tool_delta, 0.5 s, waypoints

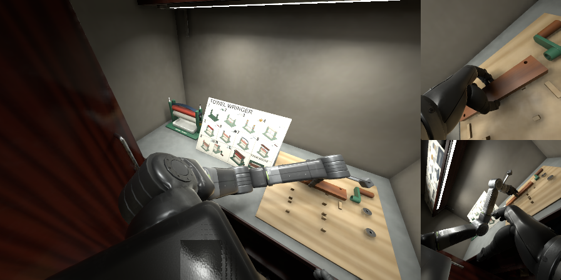R 195 406 -9, -68 -6 73, 73 -3 68, 96, tips 15 -12 123, 21 106 124, 4 106 125, -13 107 122, -28 104 102. L 458 556 359, 0 100 0, -55 0 -84, 44, tips 15 -17 124, 24 -77 125, 6 -76 125, -10 -40 63, -21 -40 57. Base. Head 63 41. Camera 587, 0 66 75, 100 0 0

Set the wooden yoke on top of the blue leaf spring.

R500500500500500500500 L500500455500501499485t503464489i498520496m499518495r500500495l501499498 B500500500
